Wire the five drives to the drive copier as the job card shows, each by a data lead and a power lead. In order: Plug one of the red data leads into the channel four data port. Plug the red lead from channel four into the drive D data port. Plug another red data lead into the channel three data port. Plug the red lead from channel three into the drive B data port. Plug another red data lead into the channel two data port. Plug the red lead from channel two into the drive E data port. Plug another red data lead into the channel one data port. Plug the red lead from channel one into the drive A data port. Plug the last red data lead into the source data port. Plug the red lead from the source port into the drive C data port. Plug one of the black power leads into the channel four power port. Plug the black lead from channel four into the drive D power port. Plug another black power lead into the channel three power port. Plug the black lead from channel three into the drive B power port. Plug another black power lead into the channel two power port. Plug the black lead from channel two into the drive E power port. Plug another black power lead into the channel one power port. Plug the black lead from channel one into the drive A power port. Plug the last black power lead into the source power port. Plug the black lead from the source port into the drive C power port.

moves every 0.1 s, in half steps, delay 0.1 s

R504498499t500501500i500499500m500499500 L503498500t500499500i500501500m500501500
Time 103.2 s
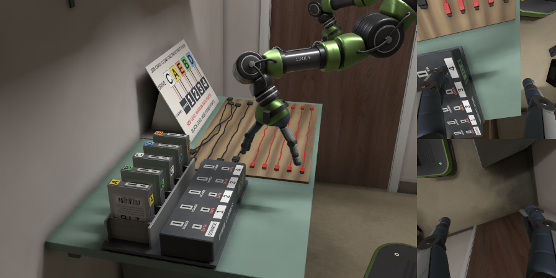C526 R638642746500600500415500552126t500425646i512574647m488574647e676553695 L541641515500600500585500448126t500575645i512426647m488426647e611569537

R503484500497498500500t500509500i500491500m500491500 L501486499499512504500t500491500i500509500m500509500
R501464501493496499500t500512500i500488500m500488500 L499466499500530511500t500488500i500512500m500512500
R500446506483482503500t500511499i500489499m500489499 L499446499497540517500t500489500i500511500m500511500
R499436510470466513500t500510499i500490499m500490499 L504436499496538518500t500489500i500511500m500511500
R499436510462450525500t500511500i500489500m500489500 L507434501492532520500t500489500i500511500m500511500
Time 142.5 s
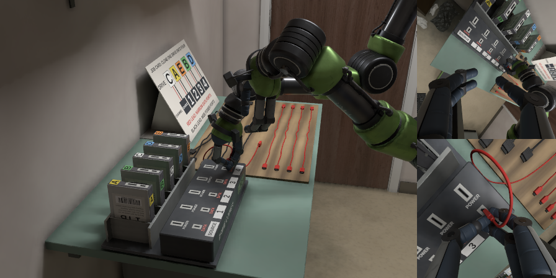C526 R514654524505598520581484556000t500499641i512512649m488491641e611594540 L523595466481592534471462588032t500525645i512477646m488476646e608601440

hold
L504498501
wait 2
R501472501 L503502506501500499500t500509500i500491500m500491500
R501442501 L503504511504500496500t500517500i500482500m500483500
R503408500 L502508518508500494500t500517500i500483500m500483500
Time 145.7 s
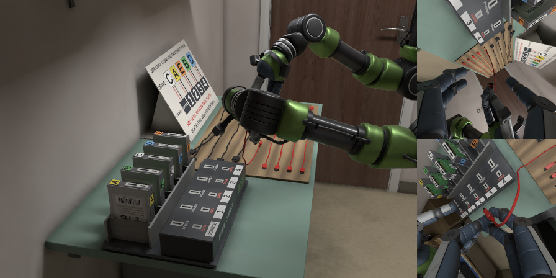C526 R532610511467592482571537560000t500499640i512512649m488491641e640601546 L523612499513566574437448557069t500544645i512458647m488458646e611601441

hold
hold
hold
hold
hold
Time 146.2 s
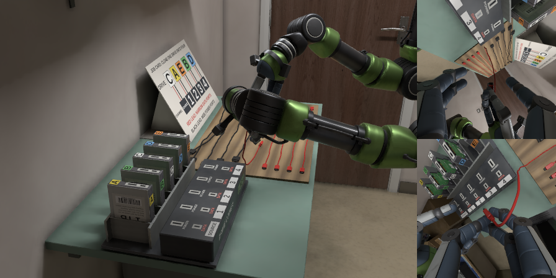C526 R532610511467592482571537560000t500499640i512512649m488491641e640601546 L523612499513566574437448557069t500544645i512458647m488458646e611601441

hold
hold
hold
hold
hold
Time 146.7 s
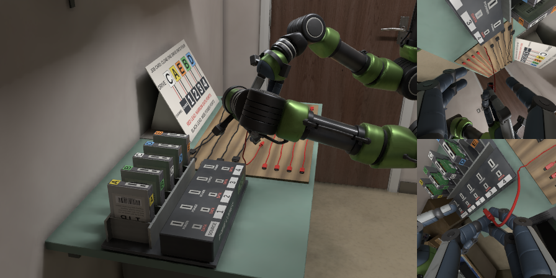C526 R532610511467592482571537560000t500499640i512512649m488491641e640601546 L523612499513566574437448557069t500544645i512458647m488458646e611601441

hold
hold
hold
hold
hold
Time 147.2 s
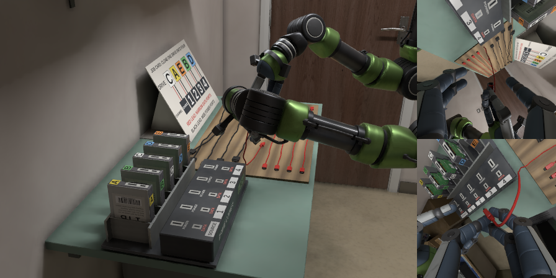C526 R532610511467592482571537560000t500499640i512512649m488491641e640601546 L523612499513566574437448557069t500544645i512458647m488458646e611601441

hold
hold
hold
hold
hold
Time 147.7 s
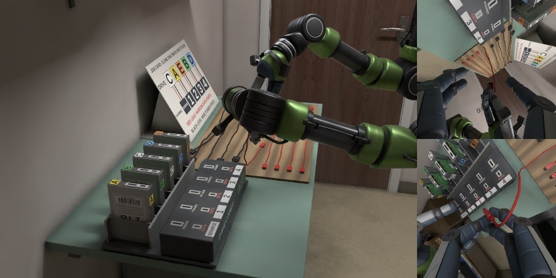C526 R532610511467592482571537560000t500499640i512512649m488491641e640601546 L523612499513566574437448557069t500544645i512458647m488458646e611601441

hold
R480496512511498486500 L502484472487504513500t500497500i500503500m500503500
R456492525524496470500 L503468445476510527500t500489500i500511500m500511500
R435486535535496456500 L505454421465514539500t500488500i500512500m500512500
R430484538539496449500t500512494i500475488m500495497 L503452411461514543500t500488500i500512500m500512500
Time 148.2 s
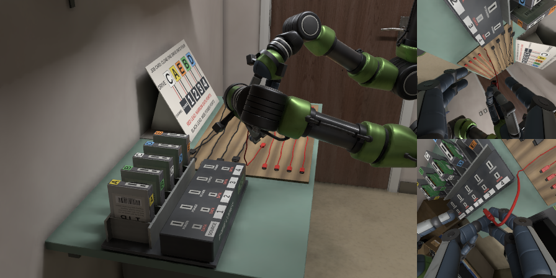C526 R528609514476596488573526563000t500499640i512512649m488491641e627599544 L523609494509572569443447563057t500537645i512464647m488464646e611601441

R435488538539498446500t500516491i500472486m500492495 L504450409460514542500t500499500i500501500m500501500
R443500536537500444500t500519488i500469483m500490493 L507452412460512539500t500489497i500509498m500508498
R455532532532500450500t500522484i500466480m500487491 L507454421462510533500t500496500i500504500m500503500
R465566527528500457500t500525481i500463478m500485489 L508460432466508529500t500496500i500504500m500504500
R476600519519500469500t500526480i500462477m500485489 L508470446473506522500t500501501i500500501m500500501
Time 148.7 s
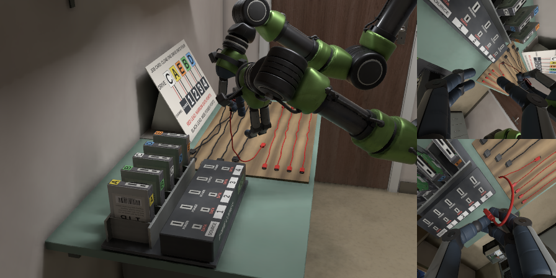C526 R517610521510599511574486566000t500499640i512512649m488490640e602590539 L523601477493587549461452579035t500526644i512474646m488473645e610601440

R486620512512500479500 L508476460479504516500t500484495i500512497m500512497
R493630507506500489500 L505484472486502512500t500499500i500502500m500502500
R499632504 L504486479489502509500t500491497i500508498m500507498
R503620503 L504490484492500506500t500507503i500496502m500496502
R504604501 L503492489493500504500i500496501
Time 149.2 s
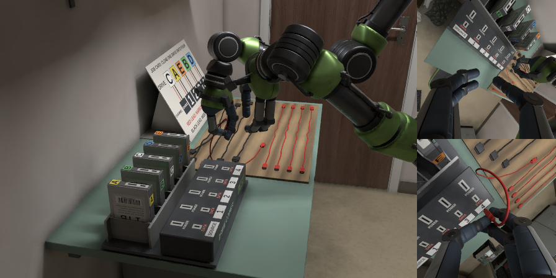C526 R513636524526594520570467563000t500500640i512513649m488489639e596586538 L523596467483592536469460586021t500518643i512481645m488480645e609601440

R504584501 L503494491
R503564500 L503494494497502503500
R501540501 Lt500501500
R501520501t500524483i500463479m500487491 L504496499499500501500
Rt500519487i500467482m500491494
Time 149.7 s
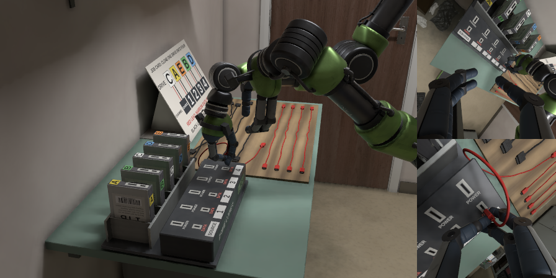C526 R513650524526595520570468563000t500500640i512513649m488489639e597587538 L523595466482592534470462588032t500525646i512476646m488476647e609601440

Rt500515492i500472486m500495497
Rt500510495i500476489m500498499
Rt500508496i500478490m500499500
R503498500
hold
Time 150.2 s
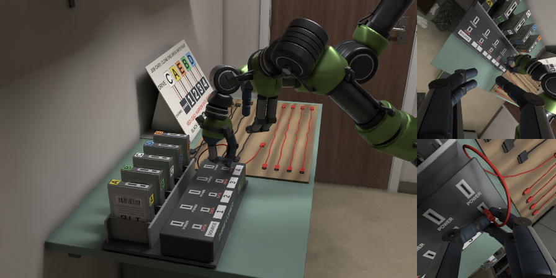C526 R513651524525595520570468563000t500499641i512512649m488491641e597587538 L523595466481592533470462588032t500525646i512476646m488476647e609601440

hold
hold
hold
hold
hold
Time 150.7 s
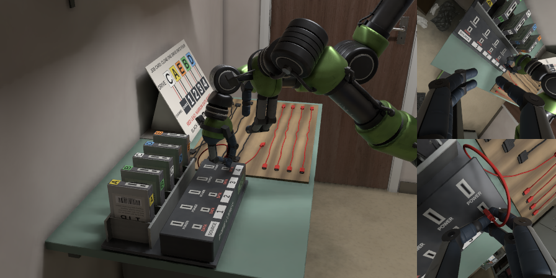C526 R513651524525595520570468564000t500499641i512512649m488491641e597587538 L523595466481592533470462588032t500525646i512476646m488476647e609601440

hold
hold
hold
hold
hold
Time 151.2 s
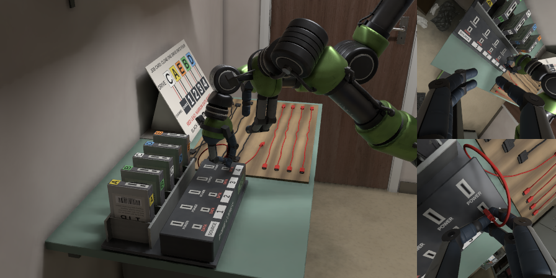C526 R513651524525595520570468563000t500499641i512512649m488491641e597587538 L523595466481592533470462588032t500525646i512476646m488476647e609601440

hold
hold
hold
R501502501
R501506501
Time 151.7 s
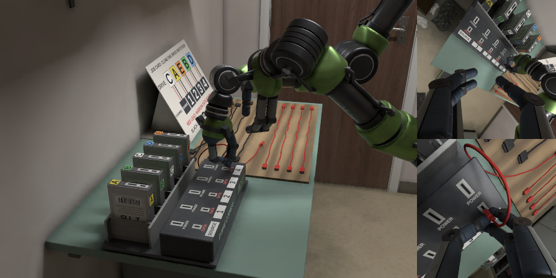C526 R513651524525595520570468563000t500499641i512512649m488491641e597587538 L523595466481592533470462588032t500525646i512476646m488476647e609601440

R503510500
R503512500
R503512500
R501510501
R501508501
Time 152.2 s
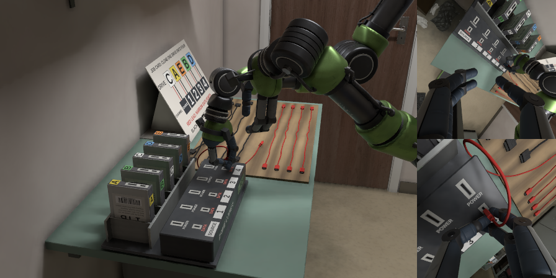C526 R513654523525595520570468563000t500499641i512513649m488491641e597587538 L523595466481592533470462588032t500525646i512476646m488476647e609601440

R503508500
Rt500511495i500476489m500496498
Rt500514492i500473487m500493496
Rt500517489i500470484m500490494
Rt500521486i500467482m500488492
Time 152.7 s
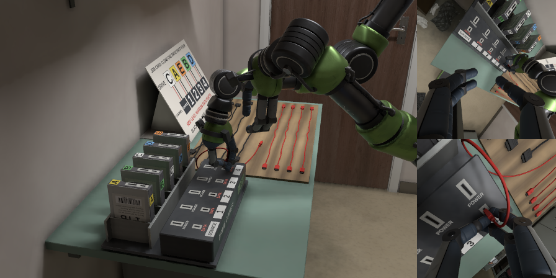C526 R513654523525595520571468563000t500499640i512513649m488491641e596586538 L523595466481592533470462588032t500525646i512476646m488476647e609601440

Rt500523483i500464479m500486490
Rt500526480i500461476m500484488
L501498501
hold
hold
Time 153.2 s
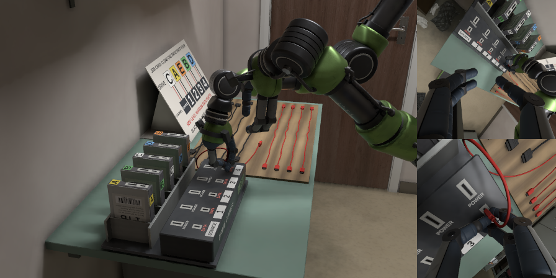C526 R513654523525595520570468563000t500500640i512513649m488489639e596586538 L523595466481592533470462588032t500525646i512476646m488476647e609601440

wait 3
R503504503
R503508503
R503512503
R504514501
R504516501
R504518501
